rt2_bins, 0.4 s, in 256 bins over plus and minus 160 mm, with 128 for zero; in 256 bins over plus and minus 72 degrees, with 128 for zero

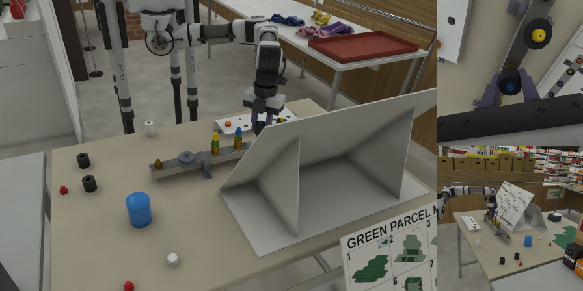R 726 176 952, 0 0 -100, 79 61 0, 32. Base. Camera 1413 -266 1482, -73 32 -60, 39 92 2

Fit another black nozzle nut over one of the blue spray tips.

0 129 128 128 128 129 45 199 128 128 128
